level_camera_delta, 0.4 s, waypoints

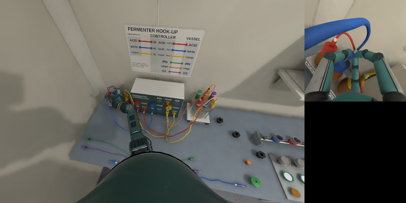R -265 636 594, -29 10 95, 94 -15 31, 8, tips 0 -18 153, 8 5 149, -8 5 150. Base. Camera 815, 0 79 61, 100 0 0

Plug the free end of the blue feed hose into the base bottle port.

R500502500500500500496t500525486i480488486m521488484 B500500500
